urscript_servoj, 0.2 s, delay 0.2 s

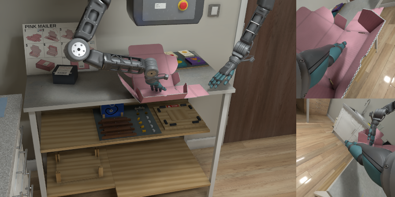R joints 16 96 -104 116 135 -20 -152, -9 -389 933, -1 -1 -100, -34 94 0, 30, tips 55 104 74, 27 143 97, 5 153 102, -18 145 97. L joints -30 36 -81 116 -52 -64 69, -38 31 907, -14 7 -99, -87 46 15, 29, tips 56 -104 74, 27 -143 96, 4 -154 102, -18 -145 97. Torso joints 754. Base. Camera -1503 495 1732, 85 -25 -47, -26 -96 4
servoj([0.2764, 1.6708, -1.8223, 2.0233, 2.3475, -0.3550, -2.6571]) # right
rq_move(176) # right
set_thumb([0.055, 0.104, 0.074]) # right
set_index([0.027, 0.143, 0.097]) # right
set_middle([0.005, 0.153, 0.102]) # right
set_ring([-0.018, 0.145, 0.097]) # right
servoj([-0.5266, 0.6321, -1.4061, 2.0177, -0.9055, -1.1240, 1.2022]) # left
rq_move(177) # left
set_thumb([0.056, -0.104, 0.074]) # left
set_index([0.027, -0.143, 0.096]) # left
set_middle([0.004, -0.154, 0.102]) # left
set_ring([-0.018, -0.145, 0.097]) # left
set_torso([0.754])
set_base([0.000, 0.000, 0.0000])

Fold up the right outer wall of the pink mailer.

servoj([0.2824, 1.4642, -1.8626, 1.8155, 2.5113, -0.3271, -2.7937]) # right
rq_move(175) # right
set_thumb([0.056, 0.104, 0.074]) # right
set_ring([-0.018, 0.145, 0.098]) # right
servoj([-0.5213, 0.6242, -1.3941, 2.0166, -0.8365, -1.1380, 1.1620]) # left
rq_move(217) # left
set_index([0.027, -0.143, 0.097]) # left
set_middle([0.005, -0.140, 0.115]) # left
set_base([0.000, 0.000, 0.0002])
